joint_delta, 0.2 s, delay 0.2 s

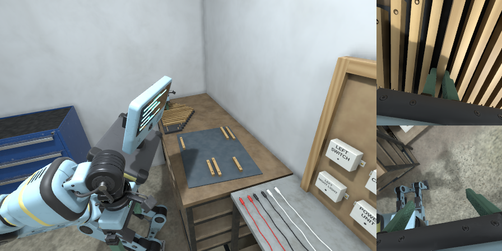R joints 66 138 1 110 144 -105 15, 272 -418 284, 0 0 -100, 0 -100 0, 110. L joints 102 111 -66 46 94 -97 -44, 117 858 42, 1 0 -100, 33 -94 0, 14. Torso joints 275. Base. Camera 486 -699 759, -11 86 -50, 99 8 -8

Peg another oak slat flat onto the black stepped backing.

R500500501500500500500500 L518501462509510519505486 B500500500
